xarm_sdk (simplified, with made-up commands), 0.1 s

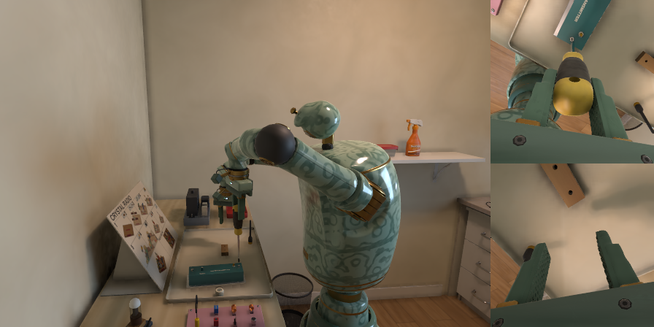R 429 -193 114, 0 0 -100, 94 -33 0, 48. L 404 51 239, 0 1 -100, 33 -95 -1, 32. Base. Camera 473 1008 605, -9 -98 -20, -100 9 0
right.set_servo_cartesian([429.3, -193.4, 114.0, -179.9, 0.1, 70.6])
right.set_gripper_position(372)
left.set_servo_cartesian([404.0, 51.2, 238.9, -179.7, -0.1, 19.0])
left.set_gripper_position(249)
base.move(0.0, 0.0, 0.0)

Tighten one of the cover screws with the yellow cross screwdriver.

right.set_servo_cartesian([429.3, -193.6, 114.0, -179.9, 0.0, 70.6])
left.set_servo_cartesian([404.0, 51.4, 236.8, -179.8, -0.1, 18.9])
left.set_gripper_position(191)
